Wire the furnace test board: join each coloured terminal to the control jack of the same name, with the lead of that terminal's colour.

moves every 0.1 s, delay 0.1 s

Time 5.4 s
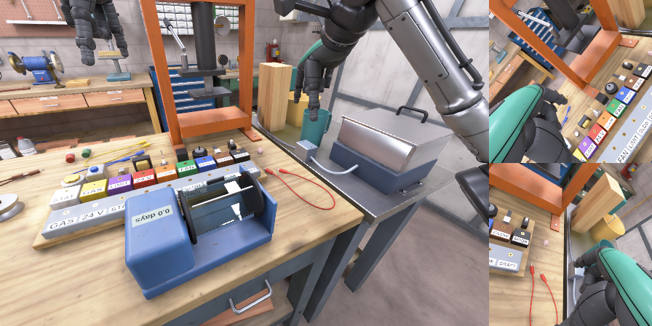C534 R534532356500600500494500600072t515488623i515606624m506544574r490540566l478539559e588539293 L442506346500600500506500400072t515512623i515394624m506456574r490460566l479461560e405521280 E497527

hold
hold
hold
hold
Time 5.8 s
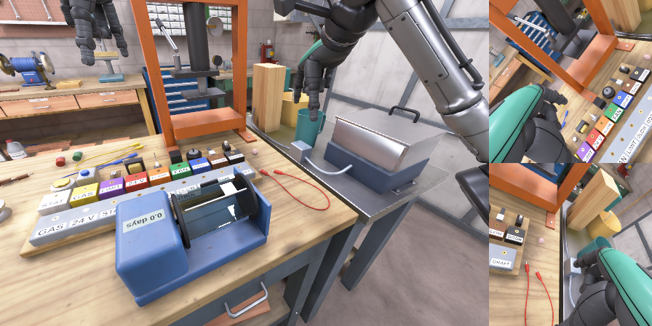C534 R534531356500600500494500600072t515488623i515606624m506544574r490540566l478539559e588539294 L442506346500600501506501400072t515512623i515394624m506456574r490460566l479461560e406521280 E497527

hold
hold
hold
L498492489502499497500t500499500i500501500e491498493
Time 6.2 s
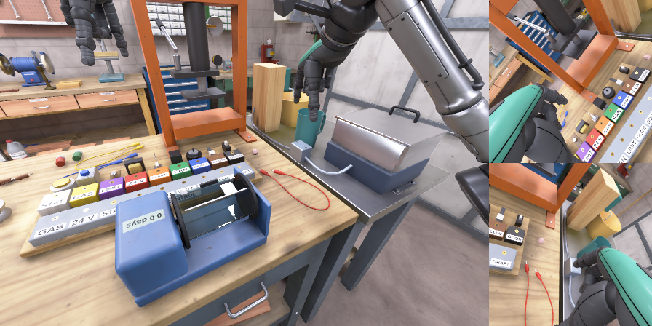C534 R534531356500600500494500600072t515488623i515606624m506544574r490540566l478539559e588539294 L442506346500600500506500400072t515512623i515394624m506456574r490460566l479461560e405521280 E497527

L496485479504498493500t500494502i500506502e483495485
L491479467506497489500t500489501i500511501e472493474
L487476459507497486500t500485501i500515501e465492464
L482480453507497485500i500511500e462498457
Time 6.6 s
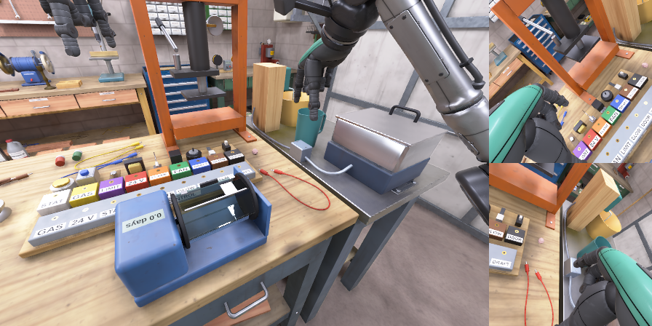C534 R534531356500600500494500600072t515488623i515606624m506544574r490540566l478539559e588539294 L440500336512599508510507401058t515503625i515405626m506456574r490460566l479461560e394519270 E497527

L478485452507497484500t500490500i500511500e464508456
L474491453506497484500t500489500i500512500e467516455
L471495454505497484500t500489500i500511500e470518450
L467498456505497484500t500490500i500511500e473520443
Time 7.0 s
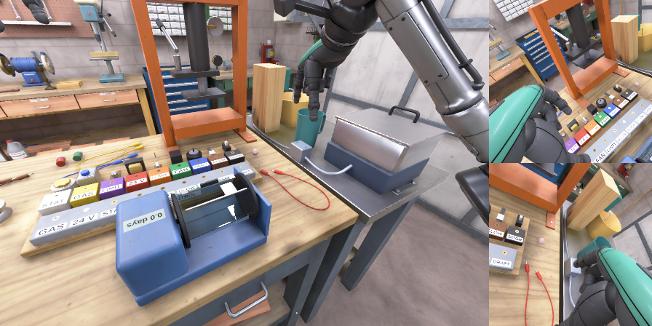C534 R534531356500600500494500600072t515488623i515606624m506544574r490540566l478539559e588539294 L433494319531593519517514402039t515491625i515418626m506456574r490460566l479461560e383522255 E497527

L464500458505497485500t500491500i500512500e477521434
L460501461504498486500t500491500i500508500
L458500466504498487500t500490500i500506500
L455501471504497488500t500497499i500506499
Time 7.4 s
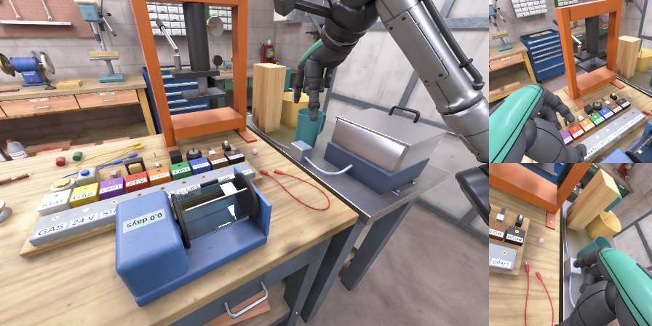C534 R534531356500600500494500600072t515488623i515606624m506544574r490540566l478539559e588539294 L416493300552581528525517405018t515477625i515432626m506456574r490460566l479461560e373531218 E497527

L452500476504497490500t501488497i502516496m500500498r500500498l500500498e508505442
L450500480503497491500t500499500i500501500m500500501r499500500l500499500e508508462
L449502484503497492500t500493499i500504499m500500499r500500499l500499499
L449508486503497493500t499502501i498492502m500500501r500500501l500500501
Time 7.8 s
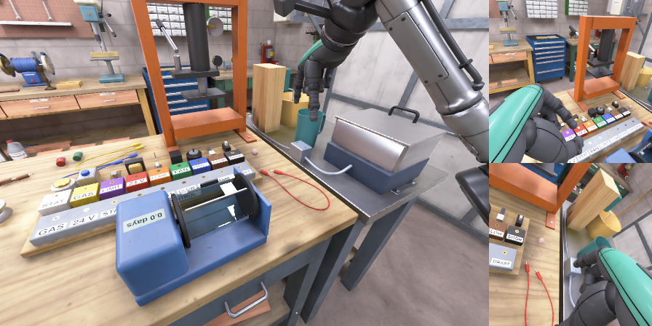C534 R534531356500600500494500600072t515488623i515606624m506544574r490540566l478539559e588539294 L395493290562570536532519407006t516470624i516441624m506456574r490460565l479461559e376533199 E497527

L451514486503497493500i499495501
L456524487502497494500
L463534489501496495500
L472542492500496495500
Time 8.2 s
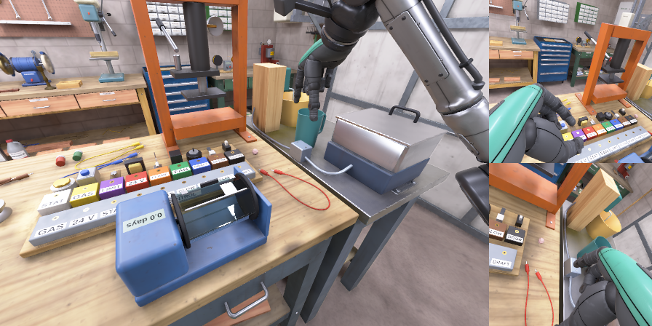C534 R534531356500600500494500600072t515488623i515606624m506544574r490540566l478539559e588539294 L377499285566563541538519409009t515470624i515436625m506456574r490460566l479461560e379536191 E497527

L480547495499497496500
L486550497498497498500
L489551497497497499500
L490551497497497499500
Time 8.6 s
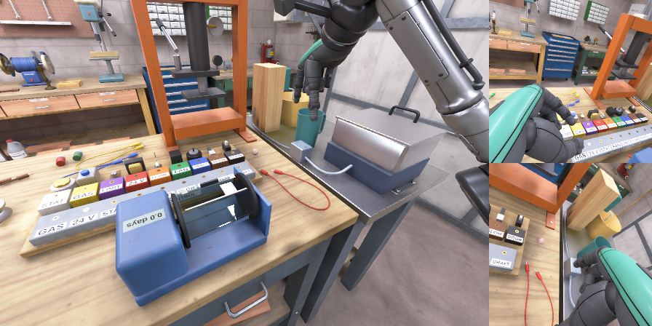C534 R534531356500600500494500600072t515488623i515606624m506544574r490540566l478539559e588539294 L366522282567560544544515411010t515471624i515436625m506456574r490460566l479461560e386543180 E497527

L490551497496497500500
L490551498495497501500
L491551498495497502500e507509493
L491550498494496502500
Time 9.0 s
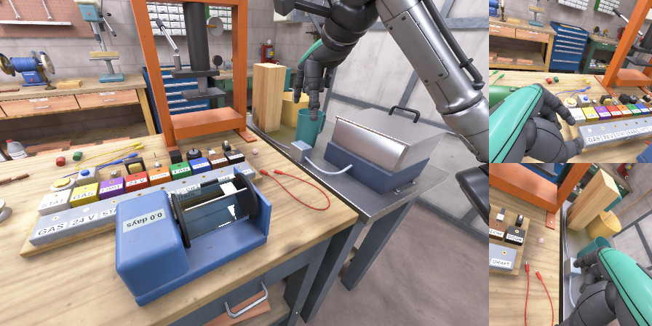C534 R534531356500600500494500600072t515488623i515606624m506544574r490540566l478539559e588539294 L362542281566562543547511412010t515471624i515436625m506456574r490460566l479461560e389546176 E497527

L490550498494496502500
L490550498494496503500
L490550498494496503500
L490549497494496503500
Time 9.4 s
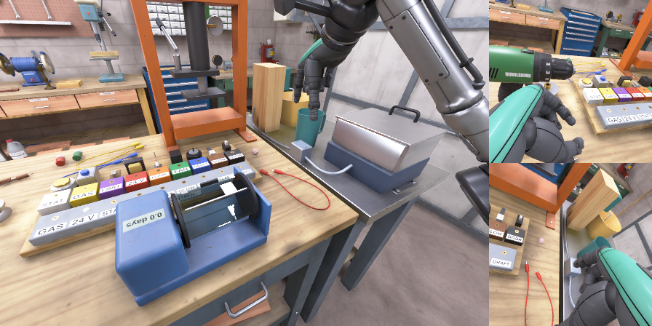C534 R534531356500600500494500600072t515488623i515606624m506544574r490540566l478539559e588539294 L358564280562567541552505414010t515471624i515436625m506456574r490460566l479461560e392549174 E497527

L491546498494496503500
L493536498497497501500
L495525499
L497513499500498500500
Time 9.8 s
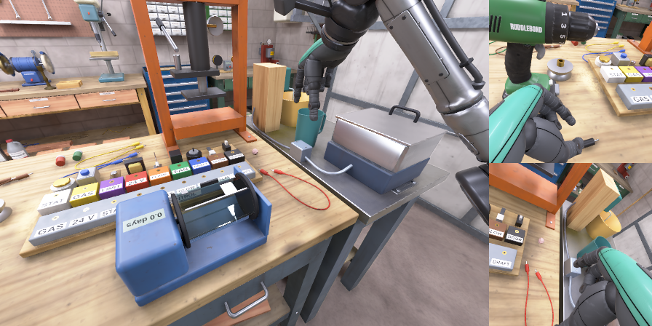C534 R534531356500600500494500600072t515488623i515606624m506544574r490540566l478539559e588539294 L354585279558572539556500417010t515471624i515436625m506456574r490460566l479461560e392550174 E497527

L500504500500499500500
hold
hold
L500499500
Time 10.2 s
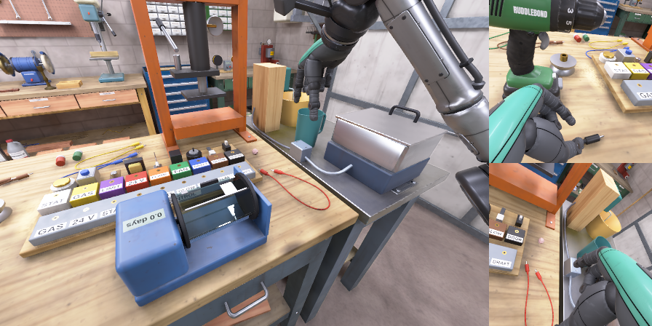C534 R534531356500600500494500600072t515488623i515606624m506544574r490540566l478539559e588539294 L353587279557572539557500418010t515471624i515436625m506456574r490460566l479461560e392551174 E497527

hold
L500499500
hold
L500499500
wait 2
L507508505501500500500
L514516510502500501500
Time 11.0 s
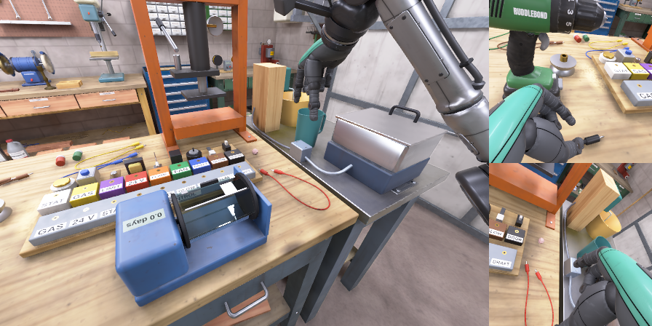C534 R534531356500600500494500600072t515488623i515606624m506544574r490540566l478539559e588539294 L354589279558572540557500418010t515471624i515436625m506456574r490460566l479461560e392551174 E497527

L518522513
L517524513502500501500
L512521510
L506516505
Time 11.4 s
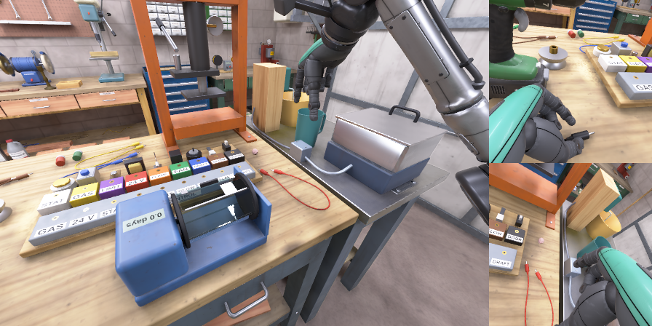C534 R534531356500600500494500600072t515488623i515606624m506544574r490540566l478539559e588539294 L361598285557571541556503417010t515471624i515436625m506456574r490460566l479461560e392554174 E497527

L502512501
L500508500
L501507500t497501500
L501507500t497496500i500505500
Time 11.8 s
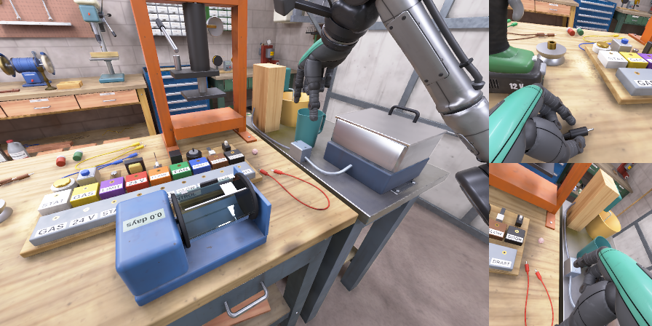C534 R534531356500600500494500600072t515488623i515606624m506544574r490540566l478539559e588539294 L361601285556571542556504418009t518470624i516436625m506456574r490460566l479461560e392555175 E497527

hold
Li500505500
Lt497495500i500507500
Li500507500
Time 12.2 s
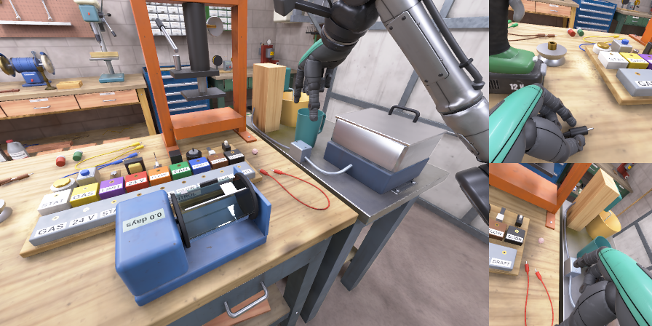C534 R534531356500600500494500600072t515488623i515606624m506544574r490540566l478539559e588539294 L361600285556571543557505418006t518468625i516438626m506456574r490460566l479461560e392555175 E497527

Lt497495500i501509499
Lt497494499i501510498
Lt498496498i501509497l500500499
Lt498490497i502515496m500500497r500499498l500500498
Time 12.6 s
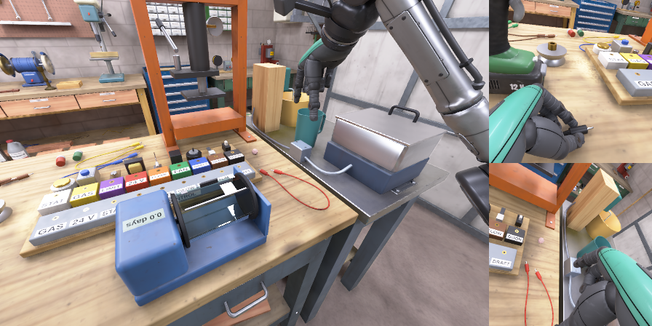C534 R534531356500600500494500600072t515488623i515606624m506544574r490540566l478539559e588539294 L361600285556571543557505418002t518465625i516441627m506456574r490460566l479461560e392555175 E497527

Lt498486496i502518494r500500497l501500497
L502504499m500500497r500500497
L502499499m500500497r500500497l501499497
L501494499i502518494m500500497r500500497
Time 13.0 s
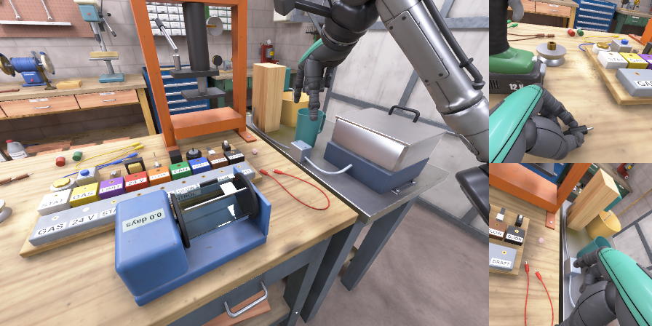C534 R534531356500600500494500600072t515488623i515606624m506544574r490540566l478539559e588539294 L361600285556571542557504418000t518464625i516442627m506456571r490460563l479461557e392555175 E497527

L500488499
L500485499t499490497i502513496m500500497r500500497l500500498
L501486499t500492498i502510497m500500497l500500498
L500490500r500499498l500499499
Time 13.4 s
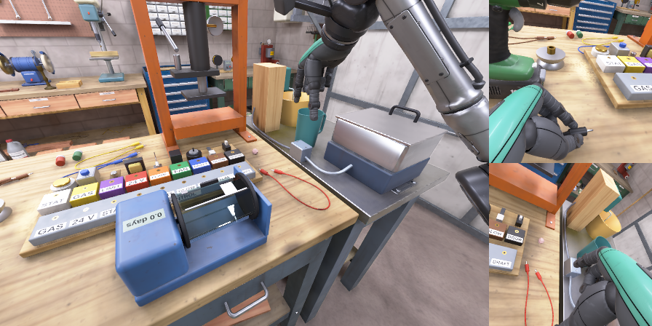C534 R534531356500600500494500600072t515488623i515606624m506544574r490540566l478539559e588539294 L361595285556571542556503418001t516466625i516443627m506456567r490460559l479460553e392552174 E497527

L500495500
Lt500491497i501509497r499499500
L500500500
hold
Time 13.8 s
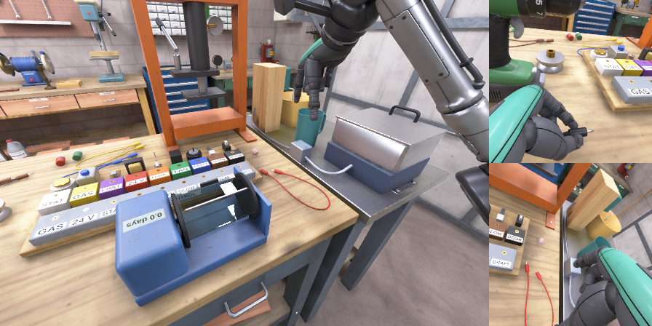C534 R534531356500600500494500600072t515488623i515606624m506544574r490540566l478539559e588539294 L361594285556571542556503418002t515466625i516443627m506456566r490459559l479459553e392552174 E497527

hold
L503488502498500503500
L507474505496501506500t501491497m500500501
L511461508495502508500
L514453510494502510500t502489497i502510497
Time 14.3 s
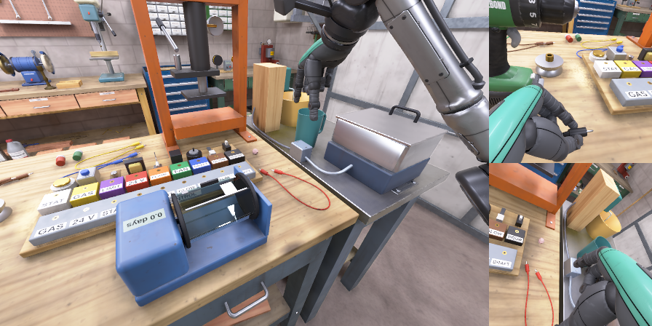C534 R534531356500600500494500600072t515488623i515606624m506544574r490540566l478539559e588539294 L363586286553576538555504417002t515466625i516443627m506456566r490459559l479459553e391545173 E497527

L515448511493502511500t502488497i502511497m500499499
L516448512493502511500t502487497i502512496m500499498r500499499l500500499
L521451515493502512500t502487496i502514495m500499498r500499498l500499498
L527455519493502513500t501486496i502515495m500500498e486484521
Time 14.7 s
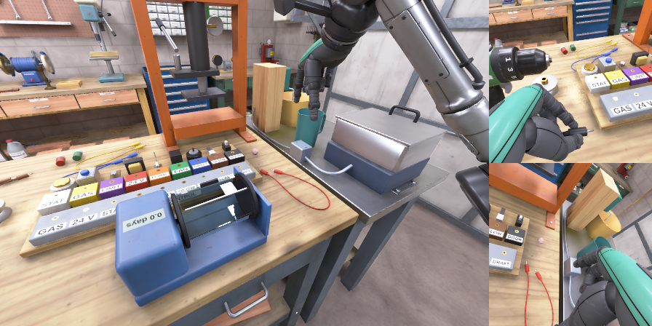C534 R534531356500600500494500600072t515488623i515606624m506544574r490540566l478539559e588539294 L368567290542586530553504415002t516466625i516443627m506455565r490459559l478459553e389535175 E497527

L533464525493502514500t501485495m500500498r500499498
L538474530493502514500i502515495
L542486533493502513500t502485495
L544494535494502512500
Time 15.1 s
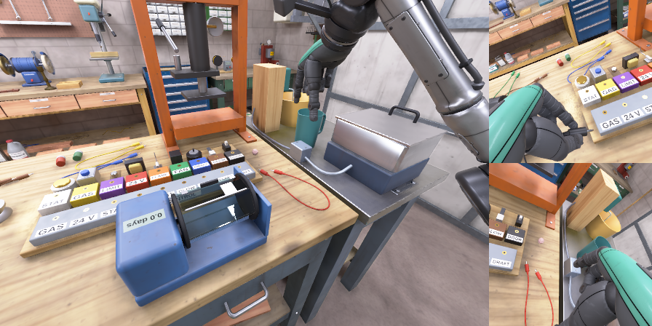C534 R534531356500600500494500600072t515488623i515606624m506544574r490540566l478539559e588539294 L384551303522596518549505413001t516465625i516443627m506455563r490457556l478458551e379528193 E497527

L545498535494502512500
L545499535495502512500t501487496i502514495
L545499535495502512500t501491498i502511497
L545499535495502512500t501490497i502512496m500500501e505526590
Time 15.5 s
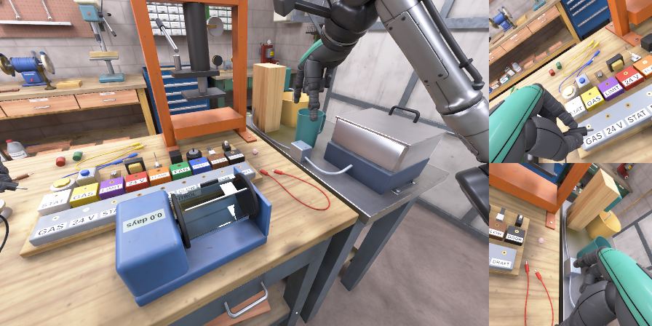C534 R534531356500600500494500600072t515488623i515606624m506544574r490540566l478539559e588539294 L403550318505599509546506411001t516465625i516443627m506455563r490457556l478458551e373534225 E497527

L545500536495502512500t501488497i502513496e517520586
L546499536495502512500t501486496i502514495m500500499e528512581
L547500535495502512500t501487496i502512496m500500499e536505573
L548500535496502512500t501489497i502511497e540494563
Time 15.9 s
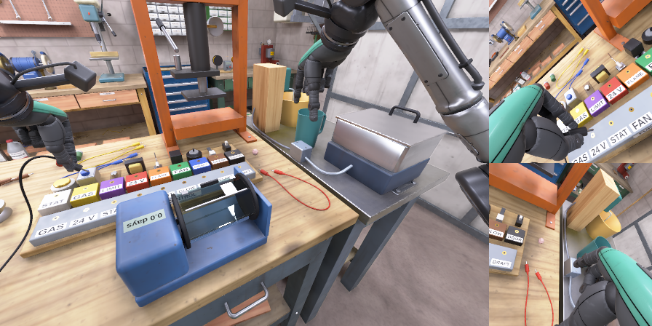C534 R534531356500600500494500600072t515488623i515606624m506544574r490540566l478539559e588539294 L422550333488599501543506410001t516466625i516444627m506455563r490457556l478458551e384540260 E497527

L548500535496502512500t501488496i502512496e541480552
L547501534495502512500t501487496i502514495e542471543
L546500534496502512500t501486495i502515494e547465537
L546502534496502512500e552466532
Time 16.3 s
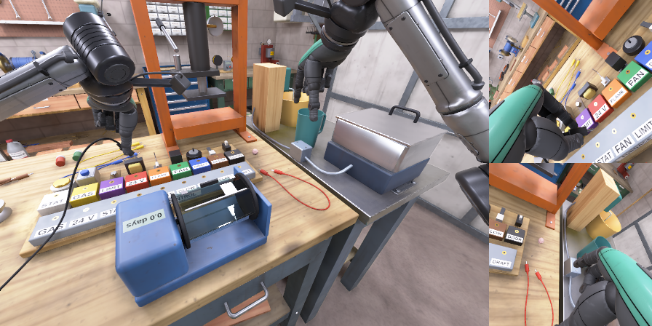C534 R534531356500600500494500600072t515488623i515606624m506544574r490540566l478539559e588539294 L441550348470595494539506408001t516466625i516443627m506455563r490457556l478458551e403529280 E497527

L545504535496502512500e558470528
L544509534496502512500
L540517531496502512500
L535527526496502513500
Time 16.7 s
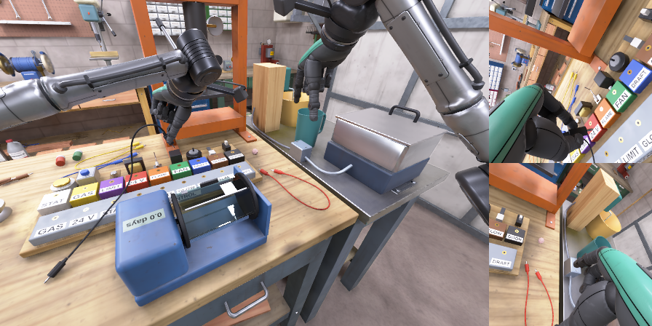C534 R534531356500600500494500600072t515488623i515606624m506544574r490540566l478539559e588539294 L460552362452587488536508407001t517466625i516443626m506455563r490457556l478458551e430522291 E497527

L526537520497502512500
L518543513497503510500
L512546509497502509500
L508544507498502508500
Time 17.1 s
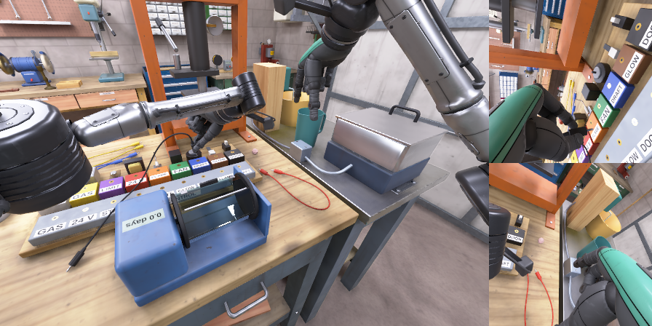C534 R534531356500600500494500600072t515488623i515606624m506544574r490540566l478539559e588539294 L469567369437576485533509406001t517466625i516443626m506455563r490457556l478458551e448530294 E497527

L505535504
L502525501499501501500t501487496i502513496
L500513500500500500500t501488497
Lt500492498i501509498m500500501
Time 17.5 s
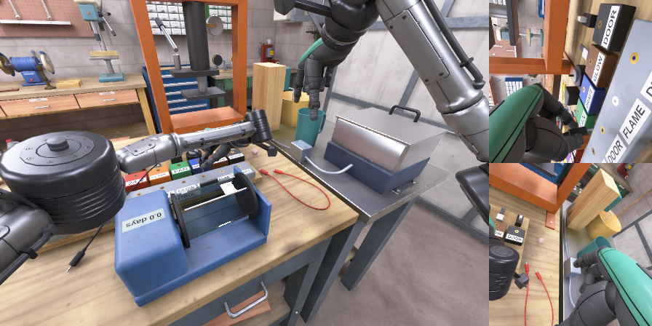C534 R534531356500600500494500600072t515488623i515606624m506544574r490540566l478539559e588539294 L471580371432572484531509405001t517466625i516443627m506455563r490457556l478458551e452536294 E497527

L500500500m500500502r500500501l501501501
Lm500501503r500501502l501501502
Lr500501502
L501499499498500501500
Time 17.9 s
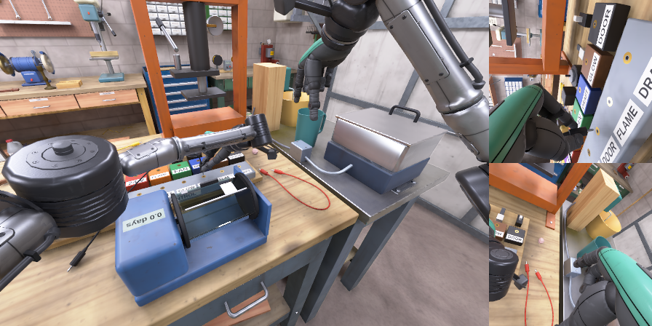C534 R534531356500600500494500600072t515488623i515606624m506544574r490540566l478539559e588539294 L471581371432572485531509405001t516466625i516443627m506456565r490458558l479459553e452537294 E497527

L501499499496500502500
L502499499496500502500
L502500499497500501500
L501502500498500501500
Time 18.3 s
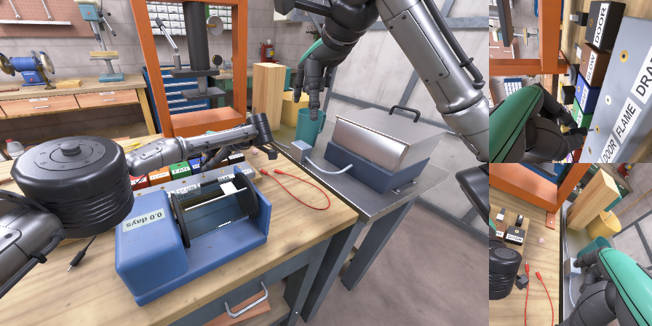C534 R534531356500600500494500600072t515488623i515606624m506544574r490540566l478539559e588539294 L471580371431570481531506405001t516466625i516443627m506456566r490458559l479459553e454537294 E497527

L499503500
hold
hold
hold
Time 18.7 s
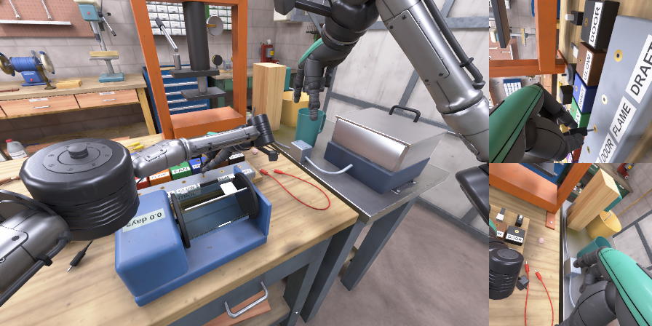C534 R534531356500600500494500600072t515488623i515606624m506544574r490540566l478539559e588539294 L472581370430569480531504405001t516466625i516443627m506456566r490458559l479459553e456537294 E497527

L500501500
L500502501
L500503500
L500503500e500507499
L500502500
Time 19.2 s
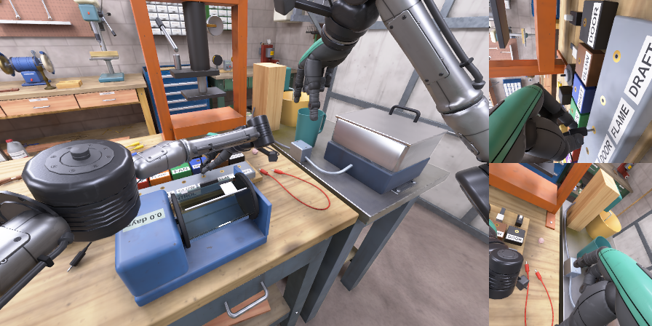C534 R534531356500600500494500600072t515488623i515606624m506544574r490540566l478539559e588539294 L472582371430569480531504405001t516466625i516443627m506456566r490458559l479459553e456539294 E497527

hold
hold
hold
hold
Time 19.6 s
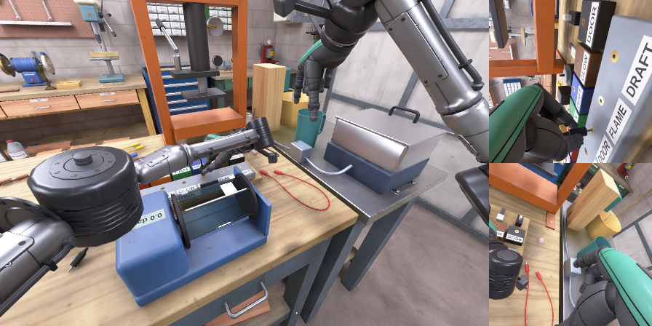C534 R534531356500600500494500600072t515488623i515606624m506544574r490540566l478539559e588539294 L472583371430569480531504405001t516466625i516443627m506456566r490458559l479459553e456540294 E497527

L500500499t501490497i502511496m500500501r500500501l500500501
L500501499t502486495i503516494m500499500r500499500l501500500
L500503499t501484495i503517494m500499498r500499499l500500499
L500506498r500499498l500499498
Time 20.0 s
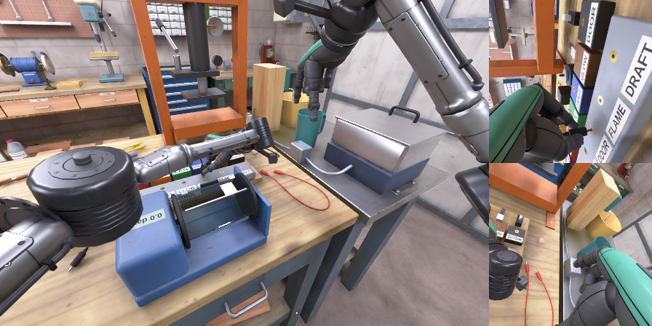C534 R534531356500600500494500600072t515488623i515606624m506544574r490540566l478539559e588539294 L472583371430569480531504405001t516466625i516444627m506456566r490458559l479459553e456540294 E497527

L500507498t502483494i503518493m500500498r500499498
L499508498t502480493i504522491
L500509498t502478492i504525490m500500499r500500499l500500499
L500509498t503475490i505527488
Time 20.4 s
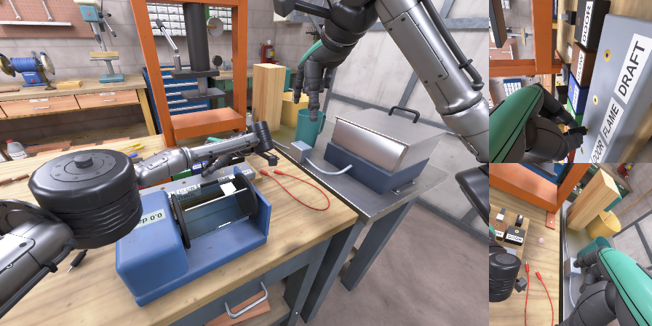C534 R534531356500600500494500600072t515488623i515606624m506544574r490540566l478539559e588539294 L472585370430569481531505405000t516464625i516443627m506455564r490457557l478458552e456541294 E497527

L499508498t504474489i506530486m500500499
L499506499t504472488i506534483
L499503500i507533484
L499500500
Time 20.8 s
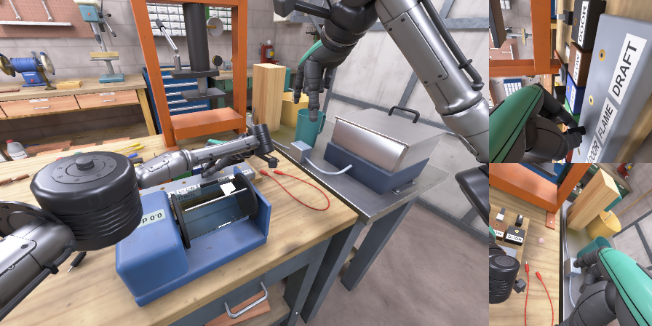C534 R534531356500600500494500600072t515488623i515606624m506544574r490540566l478539559e588539294 L472586370430569481531505405000t515463624i516443627m507455563r490457556l478458551e456542294 E497527

L499498501
L499497501
L499497500t504474489i506529486r499500499
L499497500t502482494i504521492
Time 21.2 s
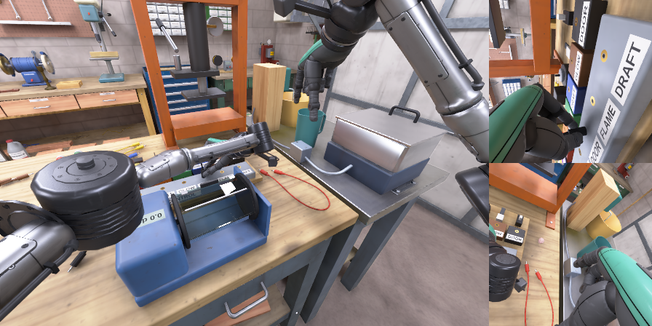C534 R534531356500600500494500600072t515488623i515606624m506544574r490540566l478539559e588539294 L472586370430569480531504405000t517464625i516444627m507455563r490457556l478458551e456541294 E497527

Lt502480493i504522491
Lt502476491i505525489
Lt501481493i503520492
L500499500t500493498i501507498
L500501500t500501500i499499500
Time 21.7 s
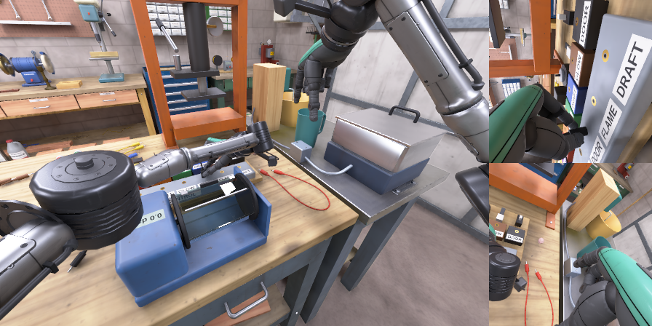C534 R534531356500600500494500600072t515488623i515606624m506544574r490540566l478539559e588539294 L471586371430569480531504405000t517465625i517444627m507455563r489457556l478458551e456541294 E497527

Lt500501500i499498500
L501499500t500501500i499498500
L504491501t500502500i499498500
L508482502t500505499i499494499m500500502r500501502l500501501
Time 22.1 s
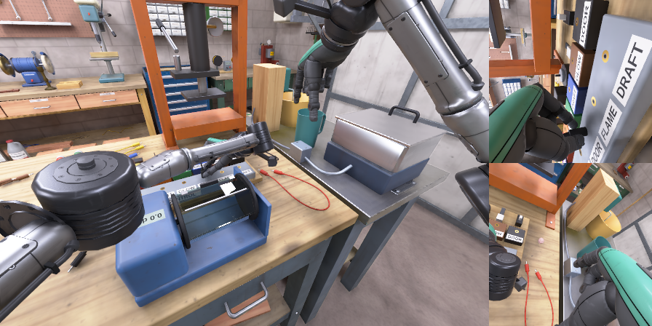C534 R534531356500600500494500600072t515488623i515606624m506544574r490540566l478539559e588539294 L472586371430569480531504405004t517468625i516442627m507455563r489457556l478458551e456541294 E497527

L509474501500500499500t499506499i499492499
L507471498500501498500t498503499i499494499m500501507r500500505l501502505
L496472491502503494500m500501504r500501504l501501503
L485475483503504491500t499499500i500500499m500501506r501503504l501501506e445483504
